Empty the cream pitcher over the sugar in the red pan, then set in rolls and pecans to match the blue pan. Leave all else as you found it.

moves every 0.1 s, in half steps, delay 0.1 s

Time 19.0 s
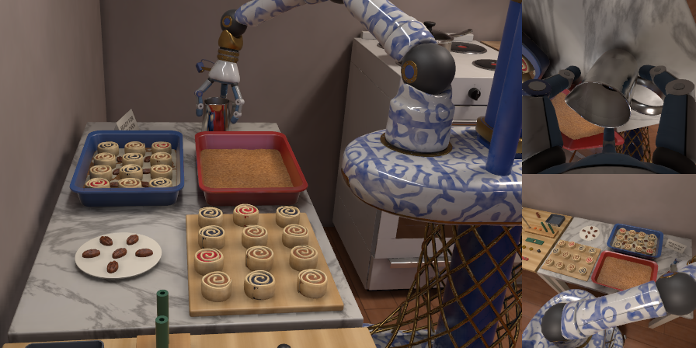C524 R476638659485597479589522539092t500448647i547528647m453528647e550544637

Ri496498500m504498500
Rt500504500i496497500m504497500
Ri496497500m504497500
Rt500505500i496497500m504497500
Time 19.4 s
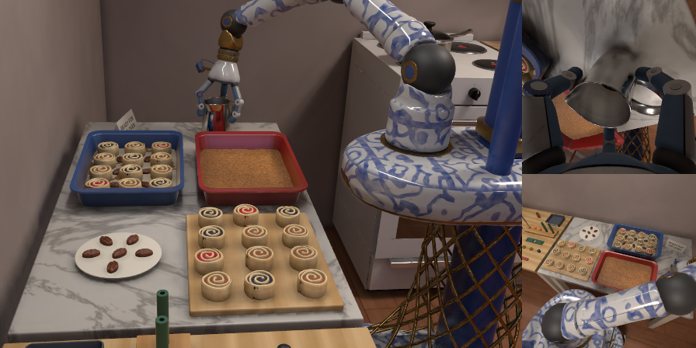C524 R476638659485597479589522539083t500451647i543525647m457525647e550544637

Rt500499500i496498500m504498500
Rt500499500i500500499m504498500
Rm504498500
Ri501500500m505497500
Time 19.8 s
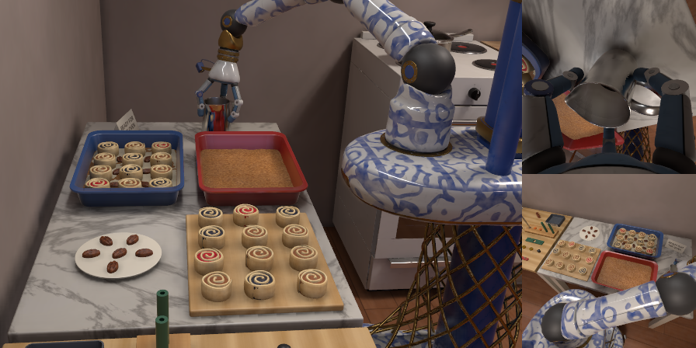C524 R476638659485597479589522539078t500451647i541524646m461522647e550544637

Rm505497500
Rt500505500i494497500m506497499
Rt500516497i480489496m519489494
Rt500527493i468482489m530482487
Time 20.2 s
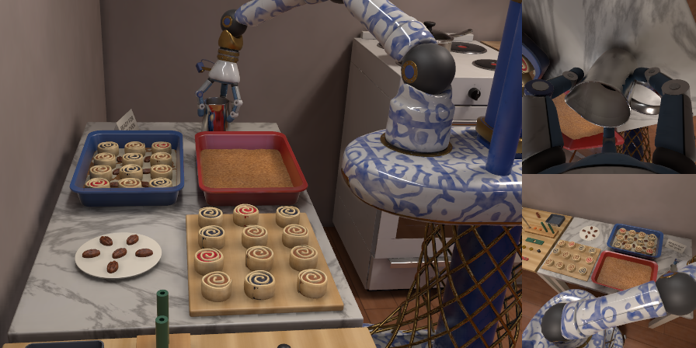C524 R476638659485597479589522539075t500452647i541523647m464521647e550544637

R500496500t500530492i465480486m534480484
R500480500t500528492
R500458500
R500436500t500527493m533479484
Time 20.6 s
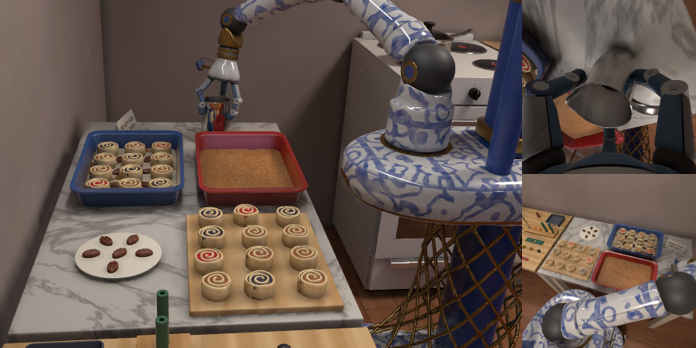C524 R476636659485597479589522539071t500454646i539523646m465521646e550543636

R500422500
R504422496
R508430488502496498500
R514452476508482494500e510466482
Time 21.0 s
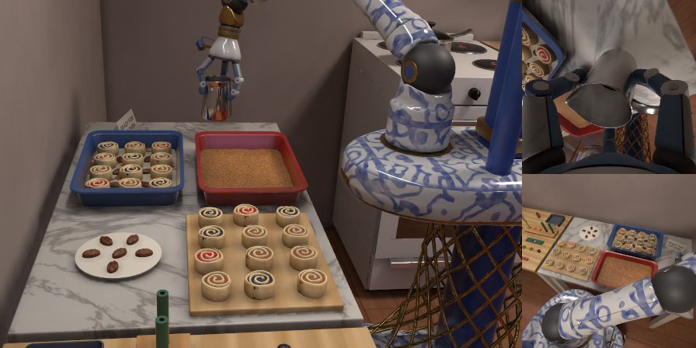C524 R476620658485597480589522540071t500455646i539523646m465521646e552536633

R520472466516468490500
R524484462524464488500
R524488458530466488500
R522490460532470488500
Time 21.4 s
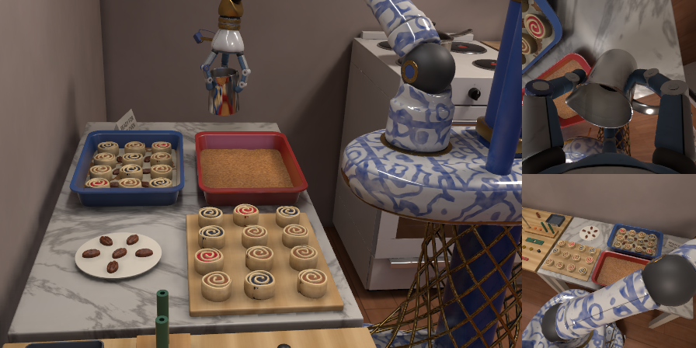C524 R481615651496600491579509560071t500455646i539523646m465521646e554528627

R520492462534472488500
R520498464536472490500
R520500464538474492500
R520502466538474494500
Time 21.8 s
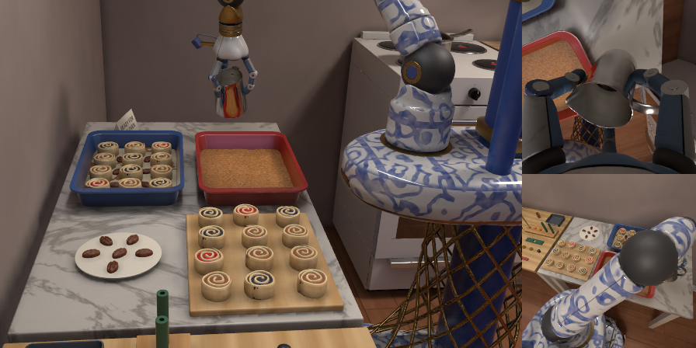C524 R485615644502599517565485575071t500455646i539523646m465521646e553517615

R520504466538476496500e500470444
R520508468540476498500
R518508470540478500500
R516508472536480500500
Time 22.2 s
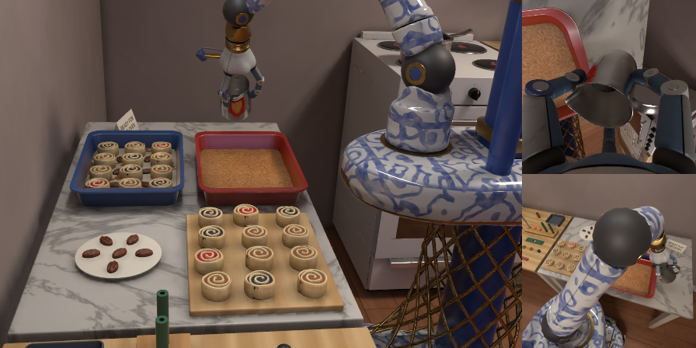C524 R489616638499589545551462577071t500454646i539523646m465521646e553510602

R516508476530484500500
R512506482522488500500
R508504488516492500500
R504500494510496500500
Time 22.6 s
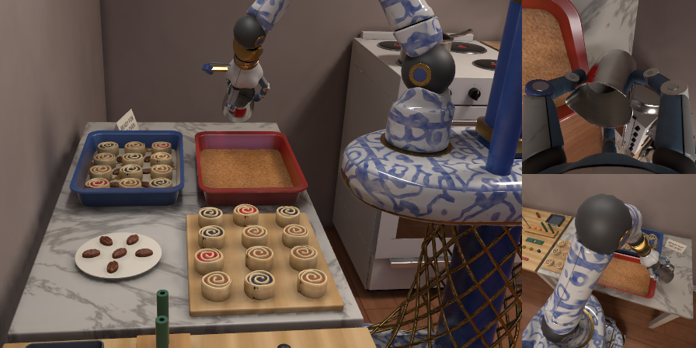C524 R492618634493579561542447573071t500454646i539523646m465521646e551508593

hold
hold
R500500498500500500500
hold
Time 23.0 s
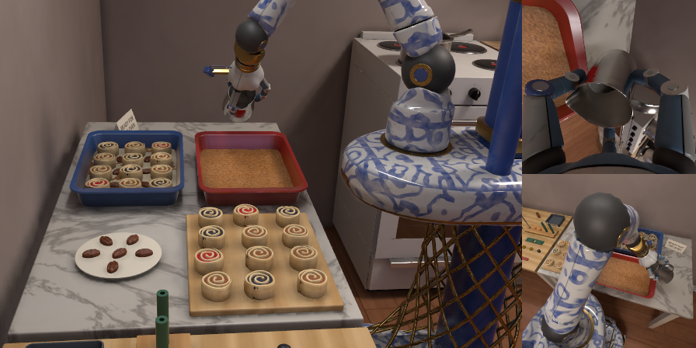C524 R492618634492577564542445572071t500454646i539523646m465521646e550508592

R500498500
R502498500502500500500
R502498496512500502500m533478484
R504502490522498502500
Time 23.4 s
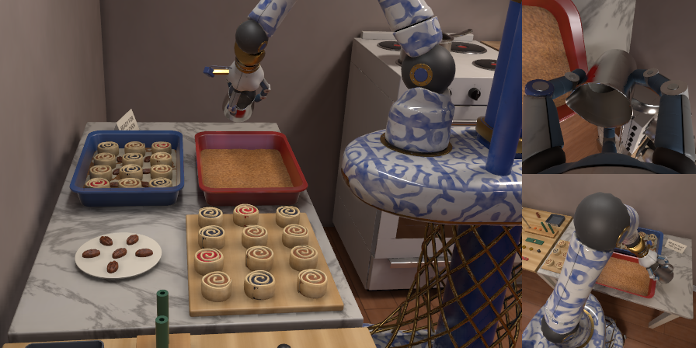C524 R492618634492576565542444571071t500454646i539523646m465521646e550508592

R504508490520498500500e466508446
R502504494516500502500e466504408
R506508492512500500500e466510380
R510512494510502498500e464526356
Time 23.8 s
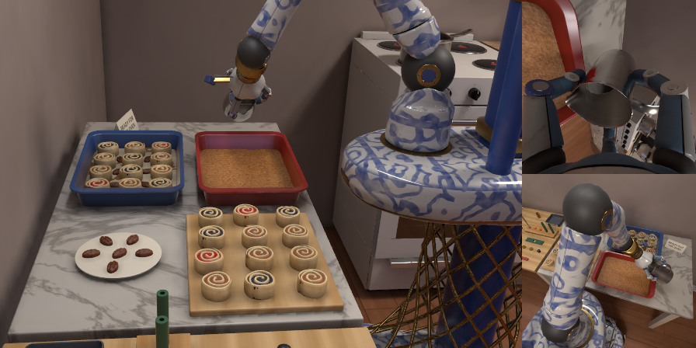C524 R493619632491567574542435564071t500454646i538523646m465520646e544509581

R500494496514502502500e474538336
R492480492520500506500e484548348
R496484488522498506500e488560364
R502498488520500504500e488570378
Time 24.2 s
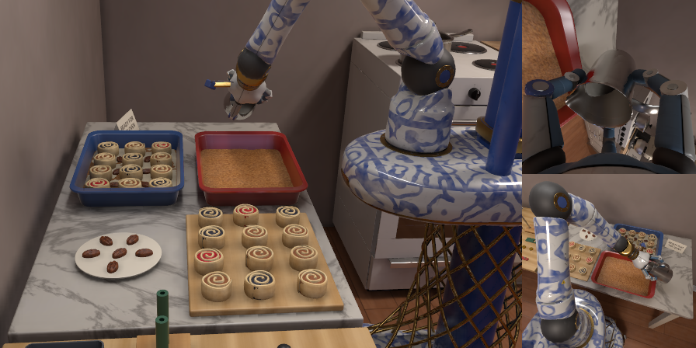C524 R493619631490558581543430556071t500454646i538523646m465520646e538517551

R502498488520500504500e492576392
R502498484520500504500e498572410
R502496482520500502500e504566424
R502498480520500502500e508562432
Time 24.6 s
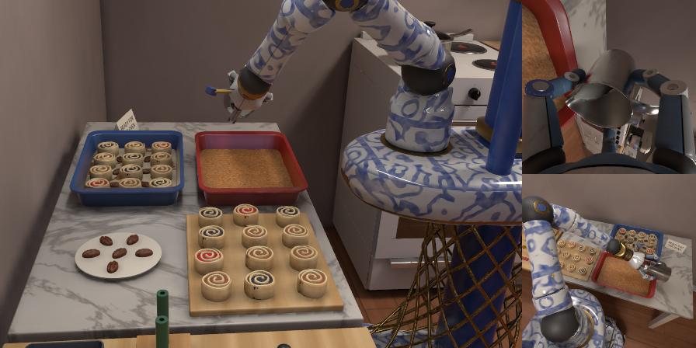C524 R493618628489547588545424546071t500454646i538523646m465520646e537531528

R502498478518500502500e512560440
R504498478518500502500e514560446
R504498478520500502500e516558450
R504498478520500504500e518558454
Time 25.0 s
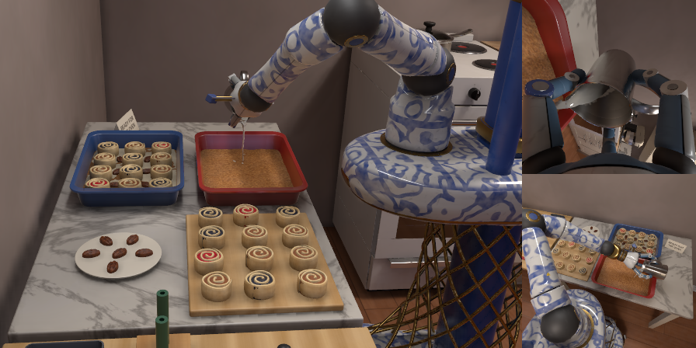C524 R493618624488534593546419536071t500454646i538523646m465520646e539544515

R504498478518500504500e520556458
R504498478518500502500e520554464
R504498478518500502500e520552468
R504498478518500502500e518550474
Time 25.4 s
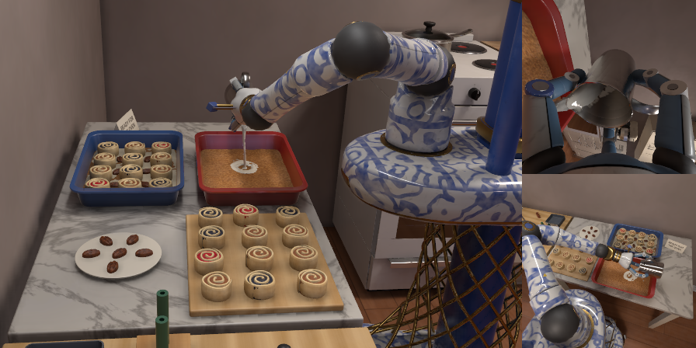C524 R494617619487521597547416525071t500454646i538523646m465520646e543556506

R502498478518500502500e518550476
R502498480518500502500e518550478
R502496482518500502500e518550480
R502494484520500502500e518552482
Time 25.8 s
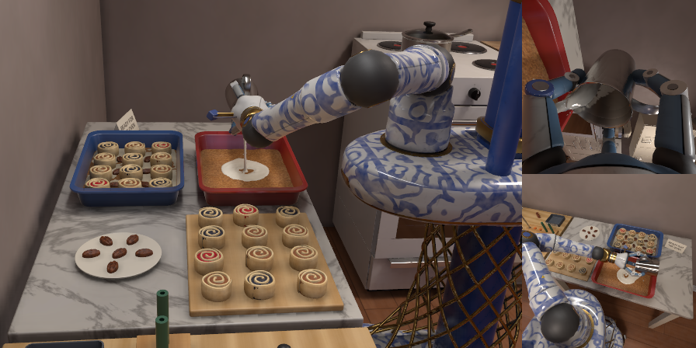C524 R495616615487508599549414514071t500454646i538523646m465520646e547566501

R502494484520500502500e518550484
R502494486518500504500e516550484
R502494486518500504500
R502492488518500502500e518554492
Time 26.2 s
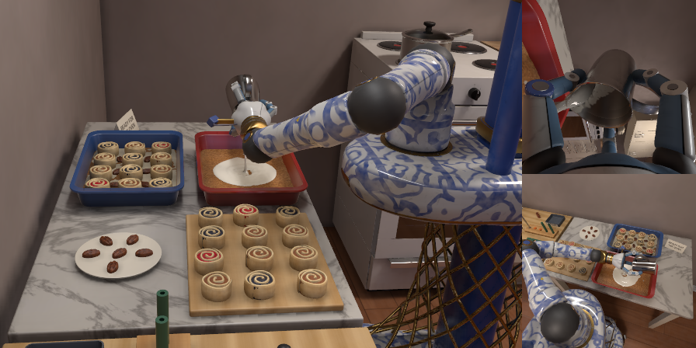C524 R495615611487495599551414502071t500454646i538523646m465520646e551576497

R502492488518500502500i468480488m534479484e520552492
R502492488518500502500e518552496
R502494488516500502500e516546498
Re510524498
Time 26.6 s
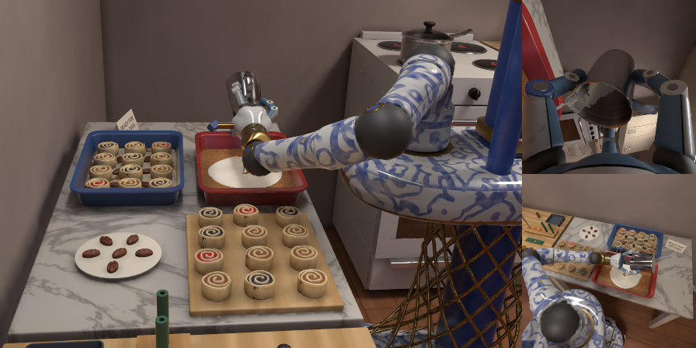C524 R495613608487482597551415491071t500454646i538523646m465520646e555587496

R500498498
hold
hold
hold
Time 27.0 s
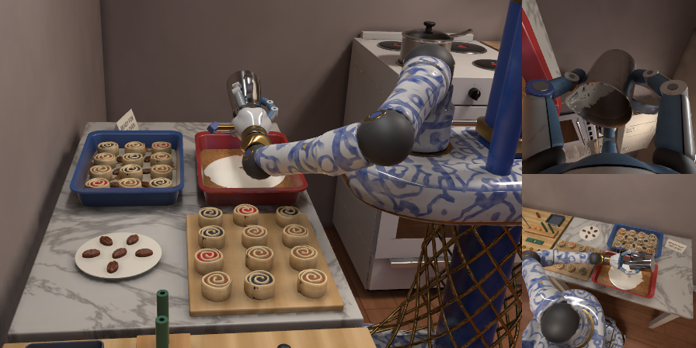C524 R495613608487479597552415489071t500454646i538523646m465520646e556590496

hold
hold
Ri469480488m535479484
hold
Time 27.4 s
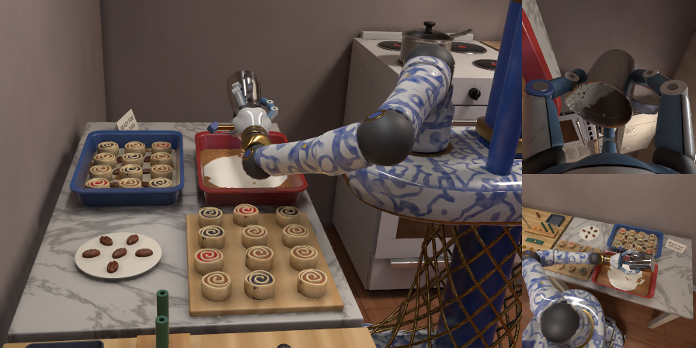C524 R495613608487480597552415489071t500454646i538523646m465520646e556590496

hold
hold
hold
hold
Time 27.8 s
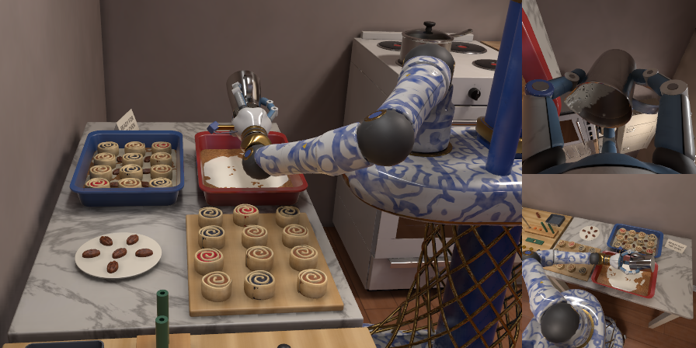C524 R495613608487480597552415489071t500454646i539522646m465520646e556590496

hold
hold
hold
hold
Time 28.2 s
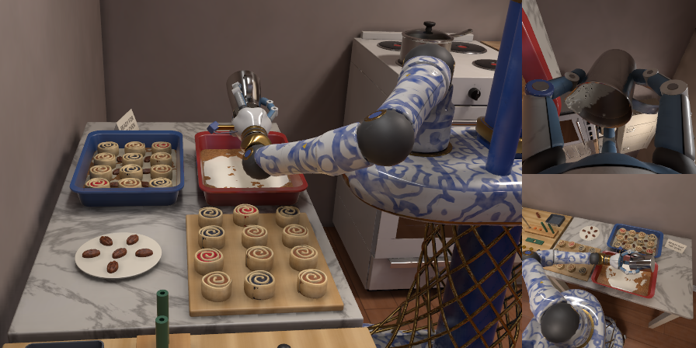C524 R495613608487480597552415489071t500454646i539522646m465520646e556590496

hold
hold
hold
Rt499527493i469481488m535479483
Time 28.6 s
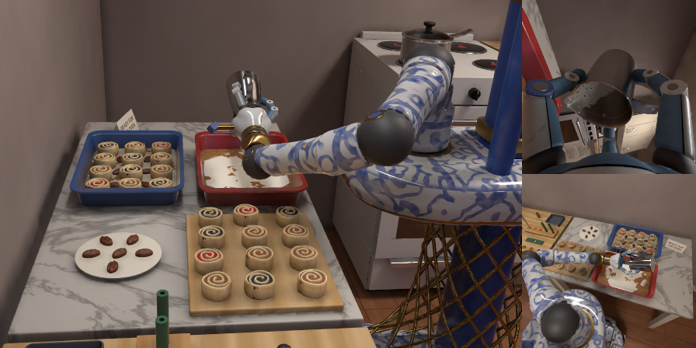C524 R495613608487480597552415489071t500454646i539522646m465520646e556590496

hold
hold
hold
hold
